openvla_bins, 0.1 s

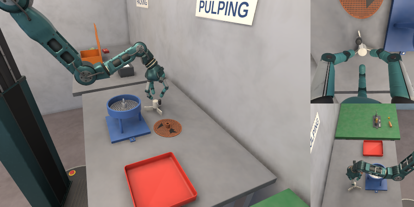R 0 -47 940, 2 85 52, -98 -8 17, 45, tips 0 -31 152, 27 15 152, -27 16 152. Camera 548, -2 -85 -52

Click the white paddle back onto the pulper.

128 136 133 128 128 128 78 128 128 128 128 128 128 128 128 128
